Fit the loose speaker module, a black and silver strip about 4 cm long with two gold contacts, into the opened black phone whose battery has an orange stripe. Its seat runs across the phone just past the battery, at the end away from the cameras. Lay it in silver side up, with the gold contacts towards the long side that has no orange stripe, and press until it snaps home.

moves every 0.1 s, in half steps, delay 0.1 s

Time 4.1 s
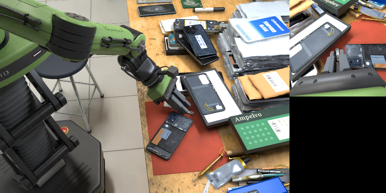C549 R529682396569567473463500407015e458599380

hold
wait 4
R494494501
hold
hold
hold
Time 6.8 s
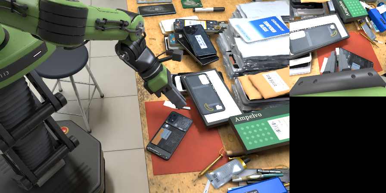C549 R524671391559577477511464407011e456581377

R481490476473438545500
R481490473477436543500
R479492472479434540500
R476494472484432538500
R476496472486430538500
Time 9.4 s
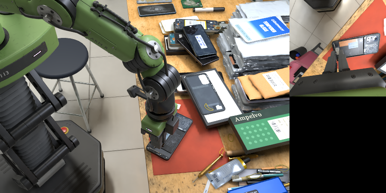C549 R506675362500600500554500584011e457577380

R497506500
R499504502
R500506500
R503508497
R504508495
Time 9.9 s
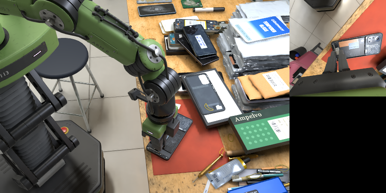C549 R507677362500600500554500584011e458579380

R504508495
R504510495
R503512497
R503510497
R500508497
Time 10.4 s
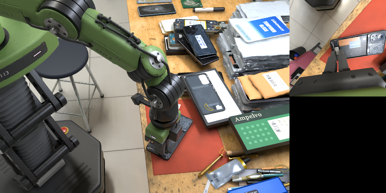C549 R508681361500600500554500584011e459584381

R498506499
R497508500
R498506499
R498502499
hold
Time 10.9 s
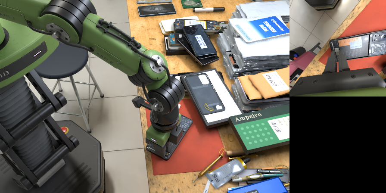C549 R509683360500600500554500584011e459588381

hold
hold
R497498500500500500506
R497496500
R497494500
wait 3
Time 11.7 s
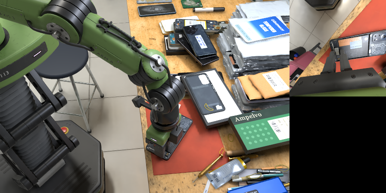C549 R509682360500600500554501584017e459587381

hold
R498494499
R498490499
R494490495
R488494490
R487498487
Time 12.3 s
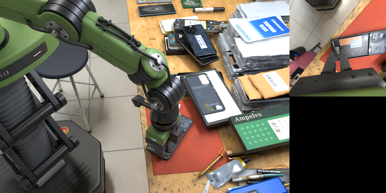C549 R508681360500600500554501584017e459586381

R490500487
R494502492
R494504498
R496504499500502500500
R497506500
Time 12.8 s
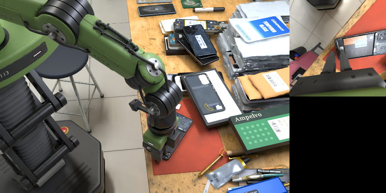C549 R507682357500600500554500584017e458586379

R497506500
R497508500
hold
R497508500
hold
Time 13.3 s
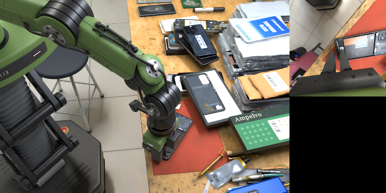C549 R507683357500600500555500584017e458588379

hold
R497488500498500499500
R494470501498500496540
R494452501491500482540e478420476
R492440501484500469540
R489436504479500456540
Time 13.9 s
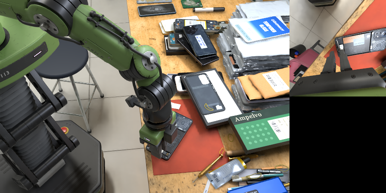C549 R506677358509600496555499584017e456578376

R486440507475500448540
R481442510474500447540
R473442514477500450540
R470450514484500463529
R471464513491500480500
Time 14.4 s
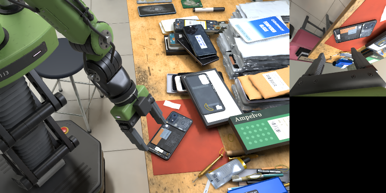C549 R501661360551583476553492585086e444555371

R480480509496498492500
hold
R496498499500500500500
hold
hold
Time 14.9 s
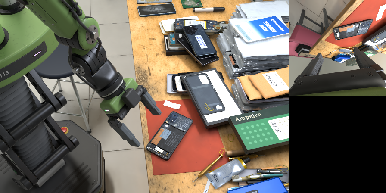C549 R499658361556579474552491585093e442551371

hold
hold
hold
hold
hold
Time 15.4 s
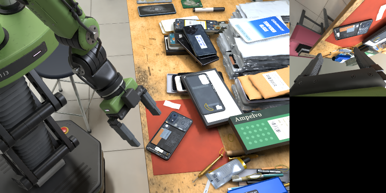C549 R498658361556579474552491585093e442551371

done
